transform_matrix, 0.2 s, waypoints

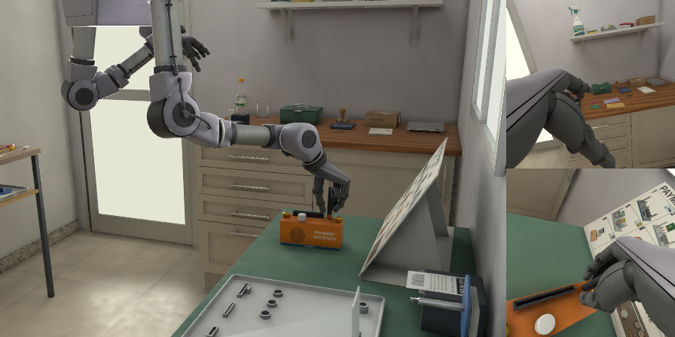R 411 -358 104, -1 -1 -100, 99 -12 -1, 18, tips 14 30 125, 22 63 126, 5 64 125, -11 40 66, -27 37 59. L 438 333 452, 62 -12 -77, -64 -65 -41, 96, tips 15 13 123, 26 -106 124, 5 -107 125, -16 -106 122, -40 -102 103. Base. Camera -487 -1280 550, 56 79 -26, 81 -58 -1
right matrix: 0.124 0.992 -0.011 0.411 0.992 -0.124 -0.009 -0.358 -0.011 -0.009 -1.000 0.104; gripper: 0.018; thumb: 0.014 0.030 0.125; index: 0.022 0.063 0.126; middle: 0.005 0.064 0.125; ring: -0.011 0.040 0.066; little: -0.027 0.037 0.059
left matrix: 0.456 -0.637 0.621 0.438 -0.746 -0.655 -0.124 0.333 0.486 -0.407 -0.774 0.452; gripper: 0.096; thumb: 0.015 0.013 0.123; index: 0.026 -0.106 0.124; middle: 0.005 -0.107 0.125; ring: -0.016 -0.106 0.122; little: -0.040 -0.102 0.103
base: 0.000 0.000 0.000

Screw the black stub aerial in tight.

right matrix: -0.332 0.943 -0.001 0.412 0.943 0.332 -0.002 -0.359 -0.001 -0.002 -1.000 0.105; gripper: 0.019; little: -0.027 0.038 0.058
left matrix: 0.456 -0.636 0.622 0.438 -0.745 -0.655 -0.123 0.332 0.486 -0.407 -0.773 0.452; index: 0.026 -0.105 0.124
